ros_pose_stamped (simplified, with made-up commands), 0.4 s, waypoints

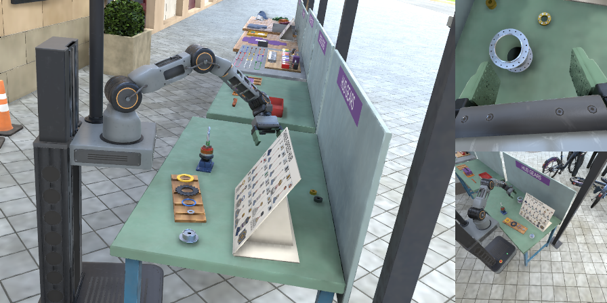R 632 61 981, 19 -77 -61, -97 -25 1, 94. Base. Camera 227 -1645 1617, 13 92 -37, 99 -10 11
pose: {position: {x: 0.6319, y: 0.0615, z: 0.9807}, orientation: {x: 0.712, y: -0.548, z: 0.345, w: 0.272}}
gripper: {position: 0.0940}
base: {forward: 0.0000, left: 0.0000, turn_left: 0.000}

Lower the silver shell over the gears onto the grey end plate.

pose: {position: {x: 0.6855, y: 0.0159, z: 0.9587}, orientation: {x: 0.704, y: -0.559, z: 0.343, w: 0.274}}
